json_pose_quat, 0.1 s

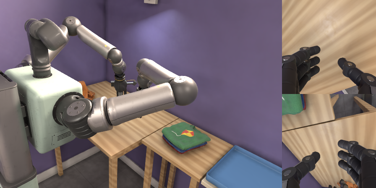R 509 -133 200, 26 24 -94, -95 24 -20, 35, tips 0 -27 145, 23 26 147, 0 25 147, -23 26 147. L 539 68 187, 23 14 -96, -68 -68 -26, 35, tips 0 27 145, 23 -26 147, 0 -26 147, -23 -26 147. Base. Camera -266 -803 788, 68 60 -43, 68 -73 6
{"right": {"position": [0.509, -0.133, 0.200], "rotation": [0.179, -0.617, 0.766, 0.013], "gripper": 0.035, "thumb": [0.000, -0.027, 0.145], "index": [0.023, 0.026, 0.147], "middle": [0.000, 0.025, 0.147], "ring": [-0.023, 0.026, 0.147]}, "left": {"position": [0.539, 0.068, 0.187], "rotation": [0.112, -0.914, 0.382, -0.079], "gripper": 0.035, "thumb": [0.000, 0.027, 0.145], "index": [0.023, -0.026, 0.147], "middle": [0.000, -0.026, 0.147], "ring": [-0.023, -0.026, 0.147]}, "base": [0.000, 0.000, 0.000]}

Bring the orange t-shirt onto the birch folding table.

{"right": {"position": [0.511, -0.122, 0.200], "rotation": [0.175, -0.619, 0.766, 0.009], "ring": [-0.023, 0.025, 0.147]}, "left": {"position": [0.540, 0.079, 0.186], "rotation": [0.106, -0.915, 0.381, -0.080], "index": [0.023, -0.025, 0.147], "ring": [-0.023, -0.025, 0.147]}, "base": [0.011, 0.042, 0.047]}
